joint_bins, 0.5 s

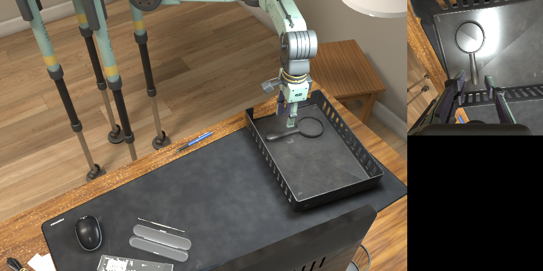R joints -8 95 83 78 -94 -97 -97, 738 -313 101, 0 -1 -100, 44 -90 1, 40. Torso joints 591. Camera 737 -1153 972, -19 62 -76, 97 25 -3

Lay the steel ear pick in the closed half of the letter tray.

160 138 126 131 118 123 113 75 128
